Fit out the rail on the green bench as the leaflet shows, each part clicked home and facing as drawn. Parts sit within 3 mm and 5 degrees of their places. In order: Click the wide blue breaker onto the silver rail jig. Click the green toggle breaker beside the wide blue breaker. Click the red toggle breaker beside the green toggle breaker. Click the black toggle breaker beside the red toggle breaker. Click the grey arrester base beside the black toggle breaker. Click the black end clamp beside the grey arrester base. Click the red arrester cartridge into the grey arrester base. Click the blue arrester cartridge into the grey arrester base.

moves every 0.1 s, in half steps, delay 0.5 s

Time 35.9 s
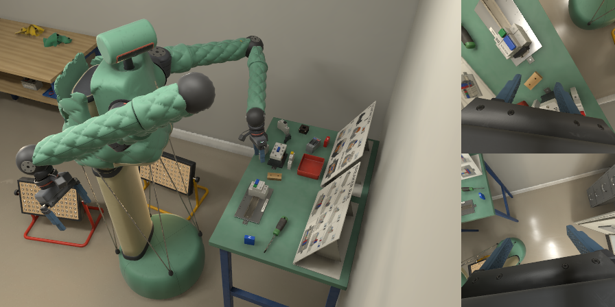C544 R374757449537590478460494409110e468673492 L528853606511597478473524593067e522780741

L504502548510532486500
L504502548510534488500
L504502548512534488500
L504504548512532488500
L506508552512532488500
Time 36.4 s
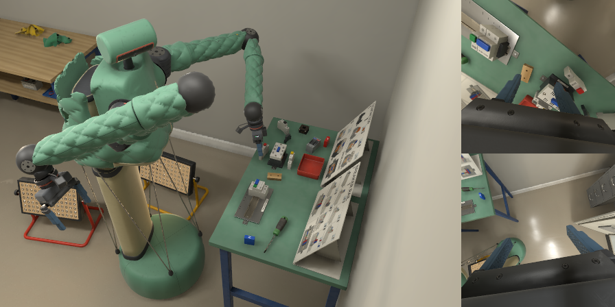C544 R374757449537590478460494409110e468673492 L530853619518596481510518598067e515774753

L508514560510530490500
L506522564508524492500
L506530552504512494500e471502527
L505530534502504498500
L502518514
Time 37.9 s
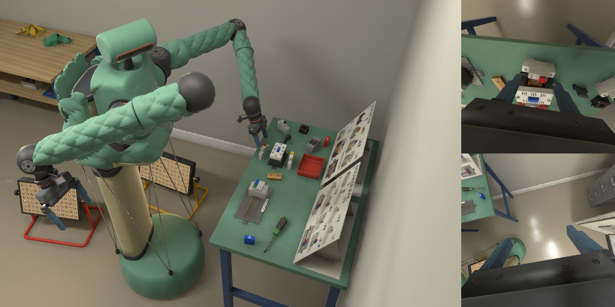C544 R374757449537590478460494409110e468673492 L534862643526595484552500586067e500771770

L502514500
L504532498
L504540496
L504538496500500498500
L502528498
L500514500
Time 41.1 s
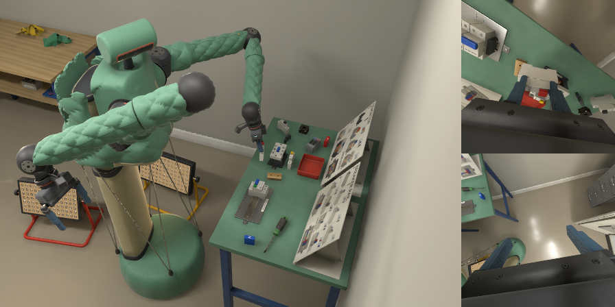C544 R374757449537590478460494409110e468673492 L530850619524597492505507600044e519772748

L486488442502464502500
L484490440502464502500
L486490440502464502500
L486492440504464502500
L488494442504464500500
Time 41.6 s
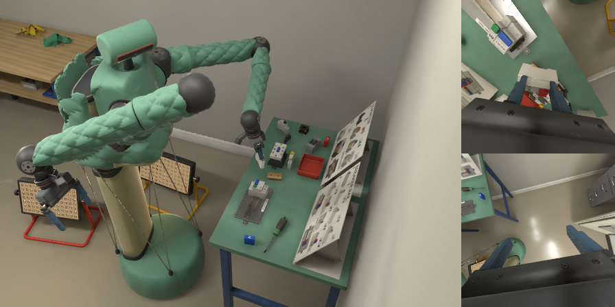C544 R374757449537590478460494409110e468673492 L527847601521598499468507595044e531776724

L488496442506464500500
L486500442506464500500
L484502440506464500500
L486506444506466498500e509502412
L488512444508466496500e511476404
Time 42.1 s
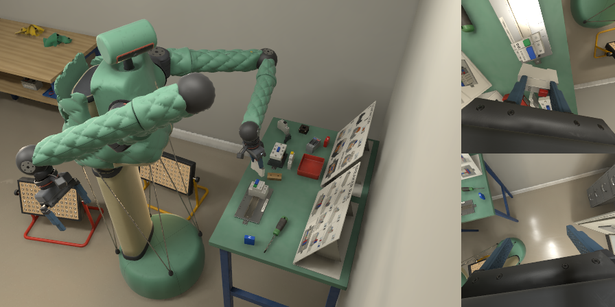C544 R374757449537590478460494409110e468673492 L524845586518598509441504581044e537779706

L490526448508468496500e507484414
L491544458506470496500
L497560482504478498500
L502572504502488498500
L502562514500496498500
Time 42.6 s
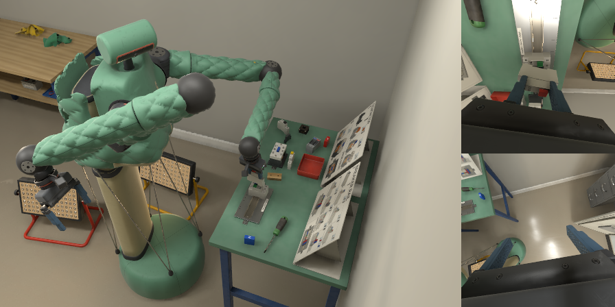C544 R374757449537590478460494409110e468673492 L520847570514597521418500557044e540782683

L500546512
L500522506
L498504502
hold
L498496502
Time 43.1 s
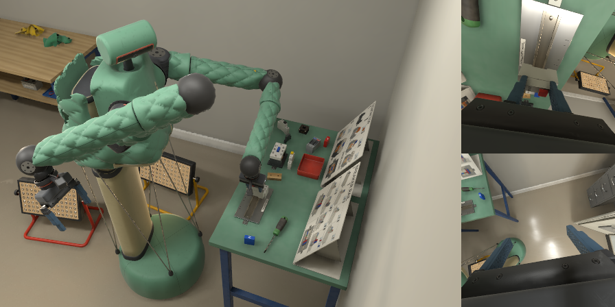C544 R374757449537590478460494409110e468673492 L520864563512595528408500539044e540787669

hold
hold
L500496504500498500500
L500496506
hold
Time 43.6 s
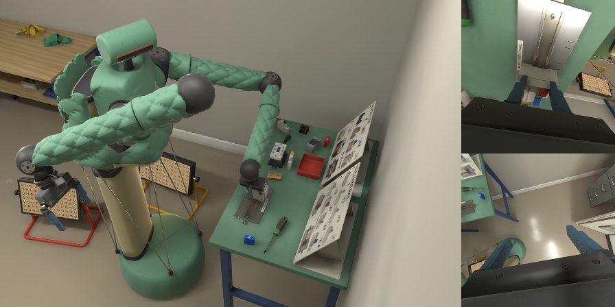C544 R374757449537590478460494409110e468673492 L520867564512595528408500539044e539789669

hold
L500500504
L502506506
L500510506
L498512506
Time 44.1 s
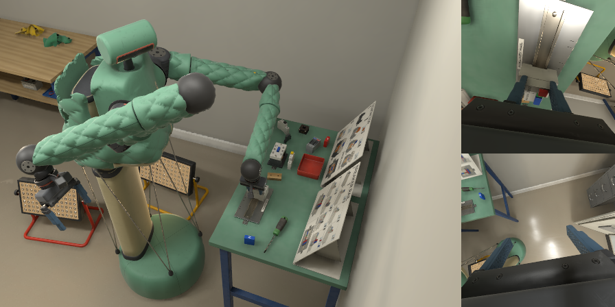C544 R374757449537590478460494409110e468673492 L520867564512595528408500538044e539789670

L498516504
L498522502
L498526502
L498536502
L498538502
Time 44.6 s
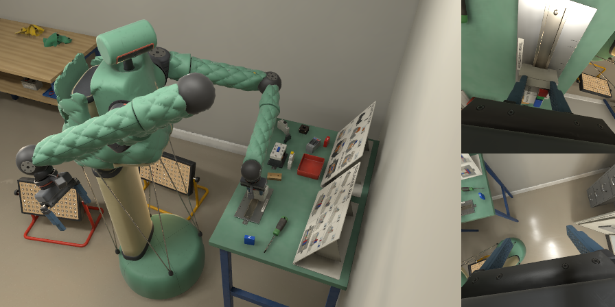C544 R374757449537590478460494409110e468673492 L521869565512595528408500538044e539790670

L498536502
L498526502498500502500
L498512502
L498502502
L498494502
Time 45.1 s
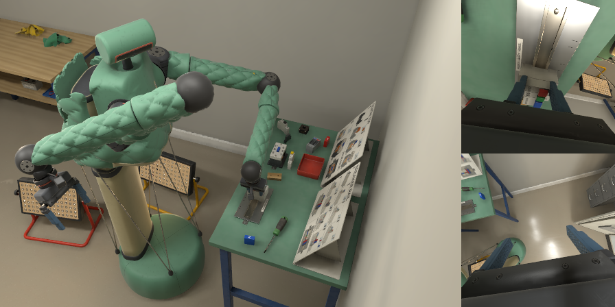C544 R373757449537590478460494409110e468673492 L521870565512595529408500538044e539791669

L498492502
hold
hold
hold
L498494500
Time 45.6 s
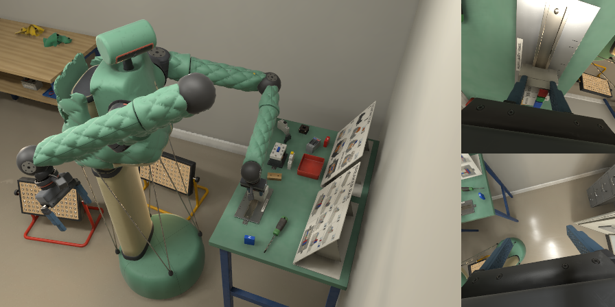C544 R375757449537590478460494409110e468674492 L521870565512595529408500538044e539790670

L498498500498500502516
hold
hold
hold
L498494502
L496472500500500498500
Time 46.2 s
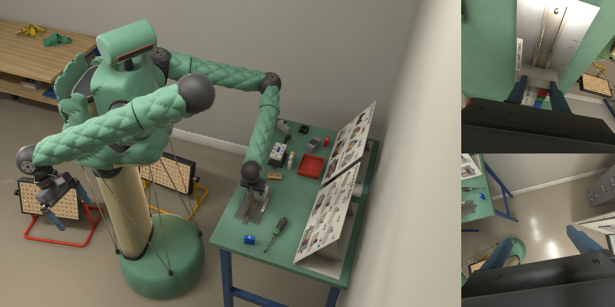C544 R374757449537590478460494409110e468673492 L521870565512595529408500538044e539790670

L496450500
L500444510
L507448528500498498507
L516460558500488496500
L523470579498478492500
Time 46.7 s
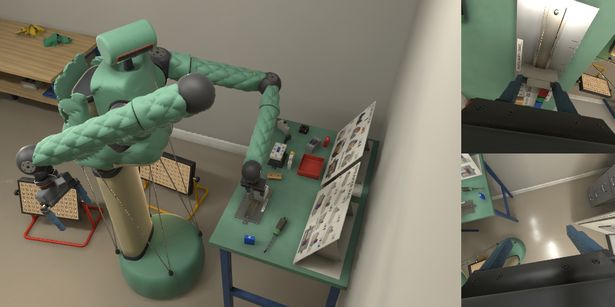C544 R374757449537590478460494409110e468673492 L521870565511595528408500538060e539790670

L527478581494470490500
L520486569494466488500
L516492558494466488500
L516492554494464486500
L518492551494464486500
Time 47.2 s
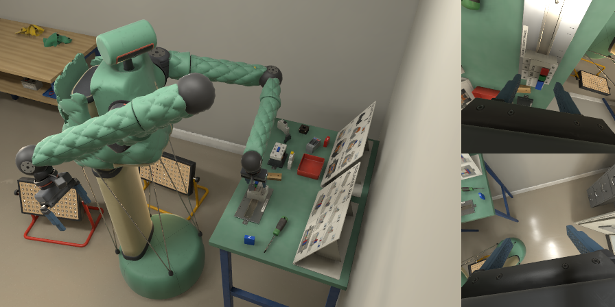C544 R374757449537590478460494409110e468673492 L522858570513595529406502535067e541783677

L516492554494464488500
L516494554494466488500
L516494554494464488500
L516494554492464488500
L516496554492464488500
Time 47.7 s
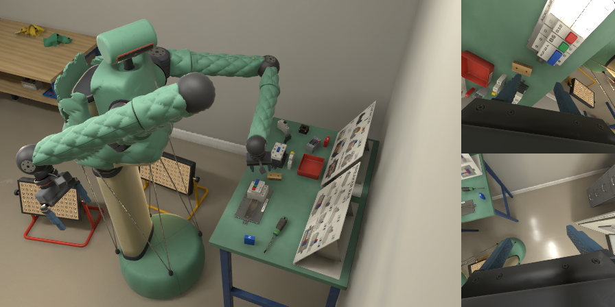C544 R374757449537590478460494409110e467673492 L529854589515595527401515501067e538782700

L516496554494466488500
L516496554494466488500
L518496555492464488500
L516496556492464488500
L516496554492466488500
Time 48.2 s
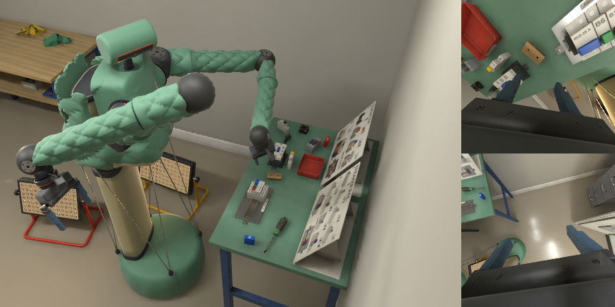C544 R374757449537590478460494409110e468673492 L534853604516595525409524467067e533784716

L516498554492466488500e475500547
L516498554492464488500
L518496553492464488500
L518498555492464490500
L516498554492466490500
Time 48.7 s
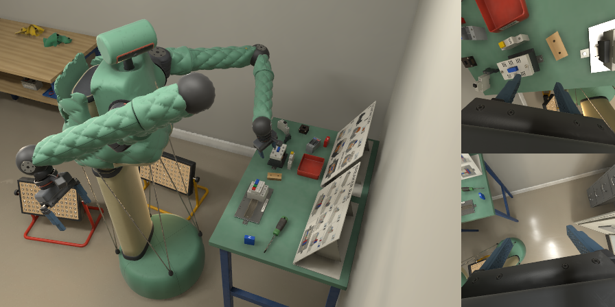C544 R374757449537590478460494409110e468673492 L539853617518595524427530438067e527785731

L516498556490466488500
L516498556490464488500
L516500556492464490500
L518500555490464490500e469498539
L518500553490466488500
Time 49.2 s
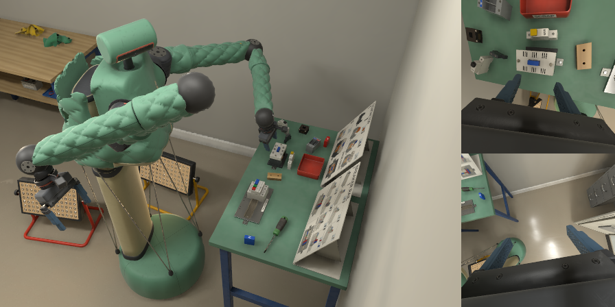C544 R374757449537590478460494409110e468673491 L544852630520595523452530417067e521785742

L518500555490464488500
L516502554490464490500
L516500554490466490500
L516500554490466490500
L518502553490464490500
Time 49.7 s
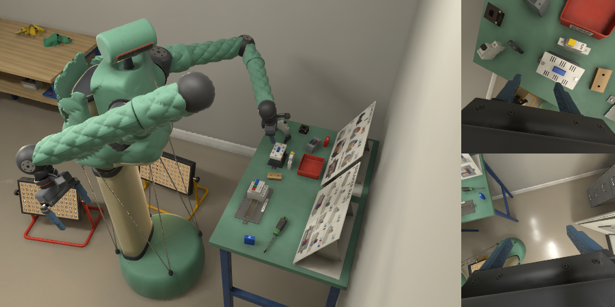C544 R374757449537590478460494409110e468673492 L549853644522595521484524404067e511785756

L518502553490464490500
L518504557490464490500e469494529
L522504565490466490500e465492531
L526508577490468490500e457494535
L527514585494478494500e457490535
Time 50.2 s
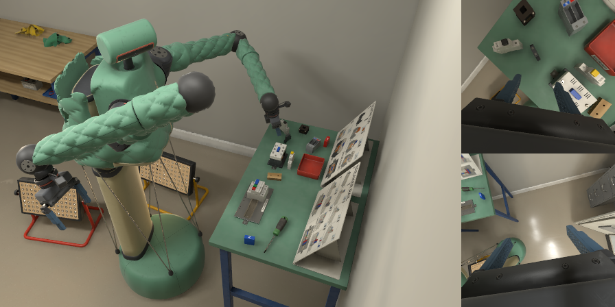C544 R374757449537590478460494409110e468673492 L555854660525595519522513403067e499785769

L527520587496486496500
L522524565
L513522538
L507514518
hold
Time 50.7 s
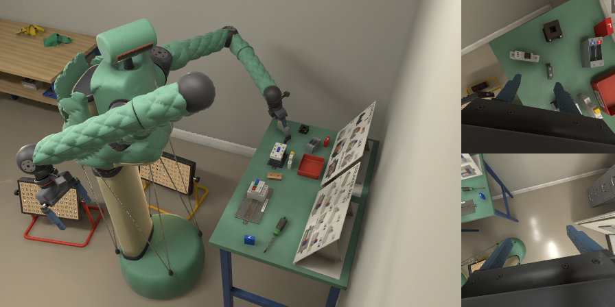C544 R374757449537590478460494409110e468673492 L561856676526595517550502413067e490784777

hold
hold
hold
hold
L498496496
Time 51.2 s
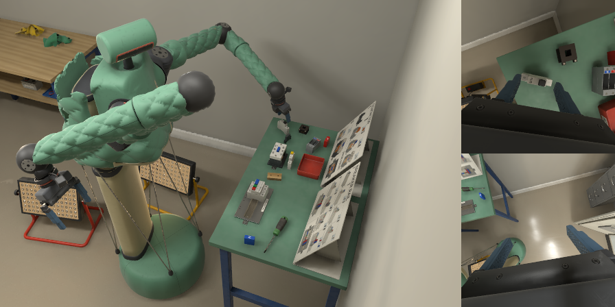C544 R374757450537590478460494409110e468673492 L566862691527595517555500416067e482782783

L496496494
hold
hold
L498498498
hold
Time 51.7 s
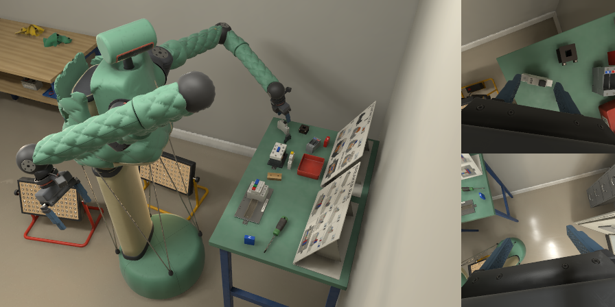C544 R374757449537590478460494409110e468673492 L566862691527595517555500416067e482782783

L498500498
L500512500
L502528502
L504538504
L504536504
L502526502
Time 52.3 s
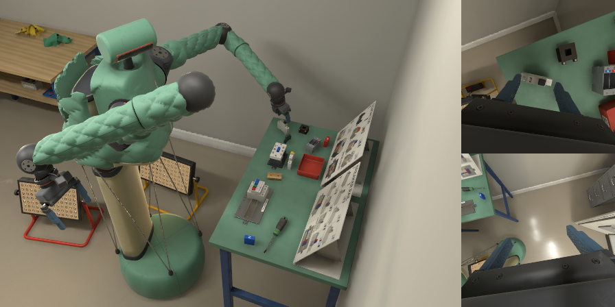C544 R374757449537590478460494409110e468673492 L566862690527595517555500416067e482782783

L500514500
hold
R496500498
L498496500500500500460
L498498500500500500460
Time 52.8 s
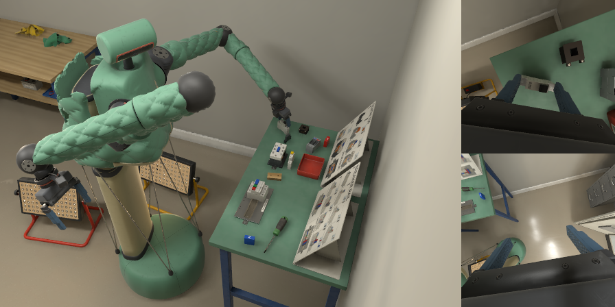C544 R374757449537590478460494409110e468673492 L567871691527595517555500416067e483785782

L498498498500500500460
L498496498500500500460
L498496498500500500490
L498496500500500500490
L498492500500500500490
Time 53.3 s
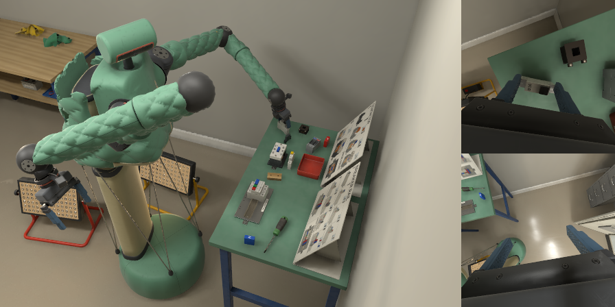C544 R374757449537590478460494409110e468673492 L568872691527595517555500416063e483786782

L498470498
L496446494e506484500
L491428480502506500500e514476496
L485422460502512502500
L478430439502522504500
L474446425502532506500
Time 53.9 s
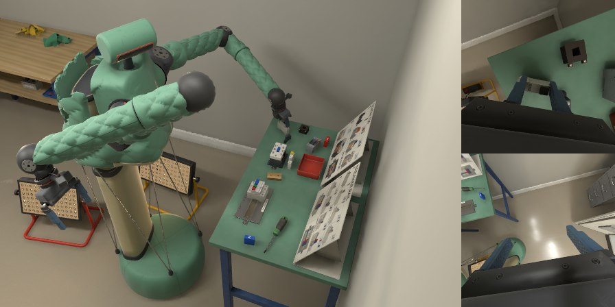C544 R374757449537590478460494409110e468673492 L568872691526595517555500416044e483786782

L474462427502536506500
L476470431500538504500
L476474437500538504500
L476476437502538504500e535498473
L474478433502538502500e537498471
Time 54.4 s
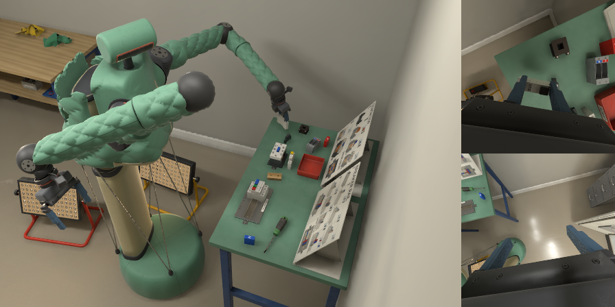C544 R374757449537590478460494409110e468673492 L564854682527595515544502410044e487781780

L476480433502538502500
L476480433502538502500
L476480433502538502500
L476484435502536502500
L476484435502538502500
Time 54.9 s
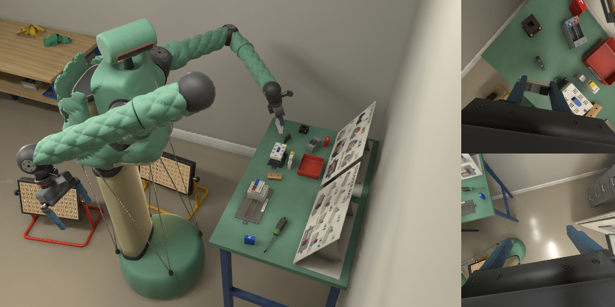C544 R374757449537590478460494409110e468673492 L559848666527596508514504401044e492781776

L474484435500538502500e539498459
L474484433500538502500
L474488433502538502500
L474490433502538502500
L476488435500536502500
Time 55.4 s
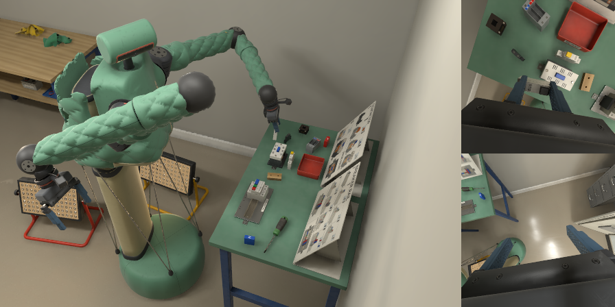C544 R374757449537590478460494409110e468673492 L552844648527596501479507403044e501782768

L474488435500536502500e538498451
L474490435500536502500
L474492435500538502500
L474492435500538504500
L472492435500538504500
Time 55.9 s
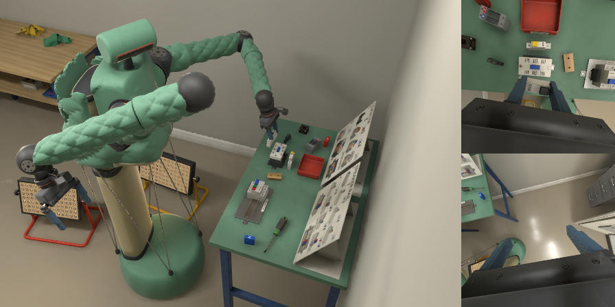C544 R374757449537590478460494409110e468673492 L546841630524597493446507416044e510782758

L472494435498538502500
L472496435498538504500e532500445
L474496435498538504500
L474496435498536504500
L472500435496536504500
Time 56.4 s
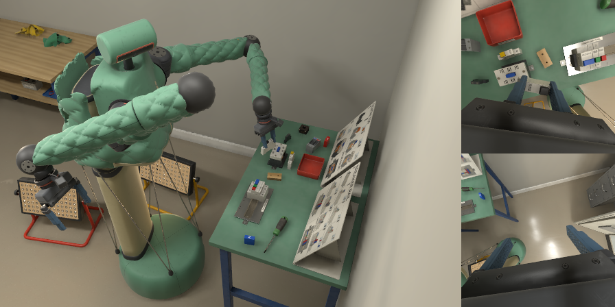C544 R374757449537590478460494409110e468673492 L538839610517598486418506443044e521782742

L472500435496538502500
L472502437494538502500
L470504437494538504500
L472506439494536502500
L472508435492536502500e518514439
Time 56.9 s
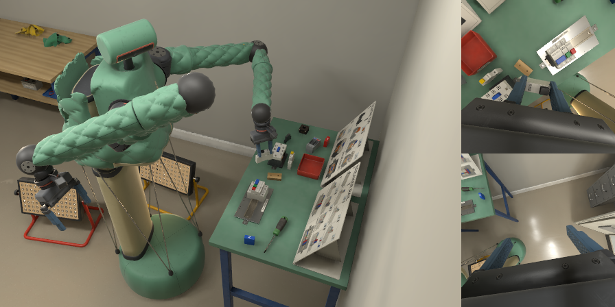C544 R374757449537590478460494409110e468673492 L531839592507598481403502474044e529783727

L474512433492536502500
L474520431492536502500
L472540431490532500500
L474560439492526500500
L485574470494514498500
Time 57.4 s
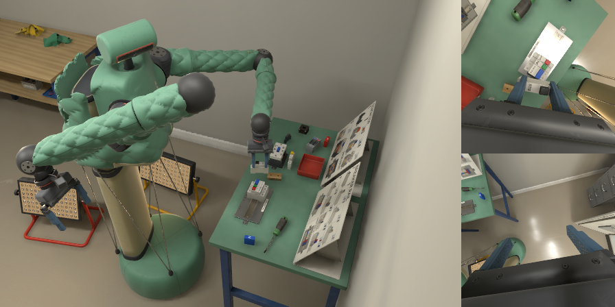C544 R374757449537590478460494409110e468673492 L525841576498597476400499506044e533786715

L496578500496506498500
L502570514
L502550514500500500500
L500524508
L498504502
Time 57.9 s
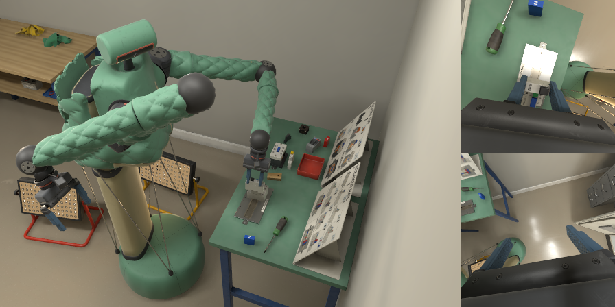C544 R374757449537590478460494409110e468673492 L517852557488595471407499537044e535796698

hold
hold
hold
hold
L498496506
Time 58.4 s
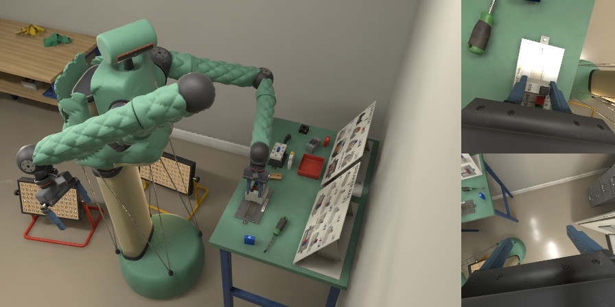C544 R374757449537590478460494409110e468673492 L518866558488595470408500538044e533803700

L500498508
hold
hold
hold
L498500504
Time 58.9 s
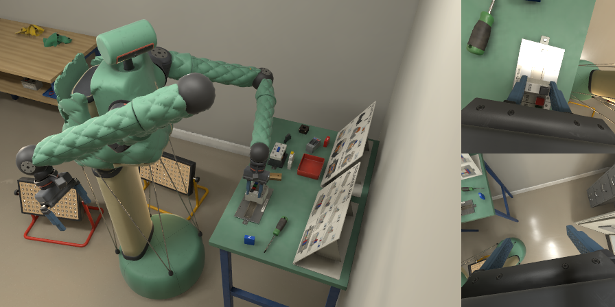C544 R374757449537590478460494409110e468673492 L518866558488595470408500538044e533803700

L500506506e500500498
L500510506
L500512506
L498518504
L498520502
L498528500
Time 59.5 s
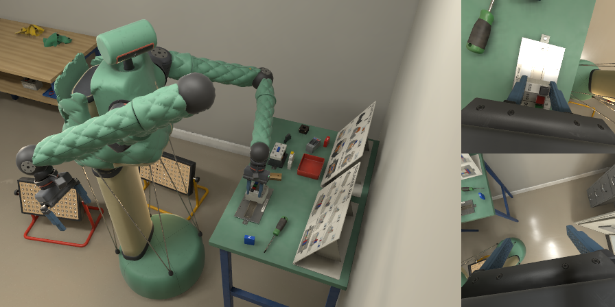C544 R374757449537590478460494409110e468673492 L518867559488595470408500538044e533803701

L498536500
L498538500
hold
L498526500
L498512502
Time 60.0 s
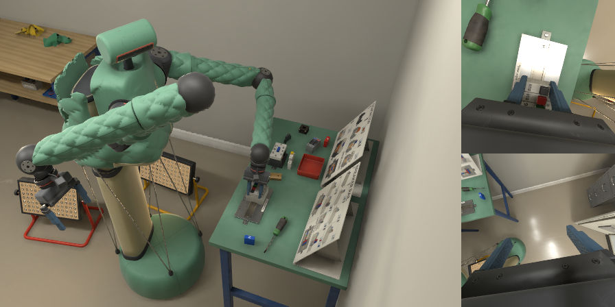C544 R374757449537590478460494409110e468673492 L519870560488595470408500538044e532803701

L496502500
L496494500
L496492500
hold
hold
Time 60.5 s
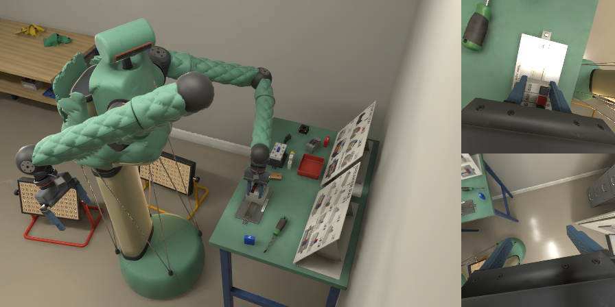C544 R374757449537590478460494409110e469674492 L519870560488595470408500538044e532804701

hold
L498494500
L498496500498500500516
hold
hold
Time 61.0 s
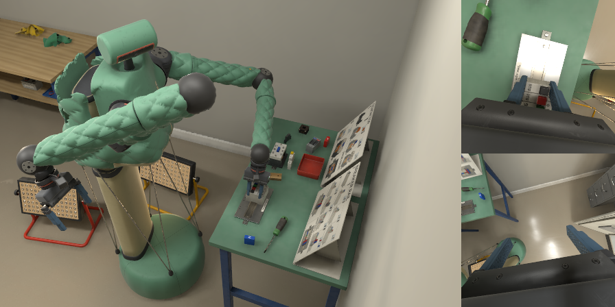C544 R374757449537590478460494409110e468673492 L519870560488595471408500538044e532804701

L498498502500500500500
L498496504
L500474508
L504452514
L513442524
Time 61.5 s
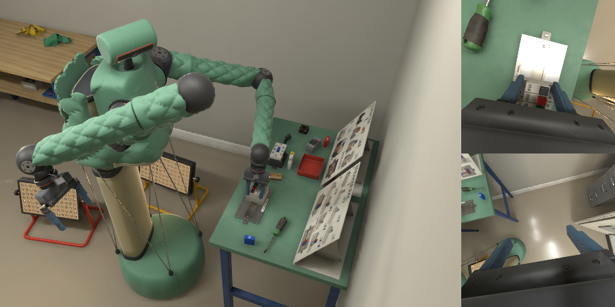C544 R374757449537590478460494409110e467673492 L518870559488595470408500538060e532804701

L521450537500502498540
L538462555500512492540e497464546
L554474570500522488540e494460556
L552486566499528484538
L546492559499532482500
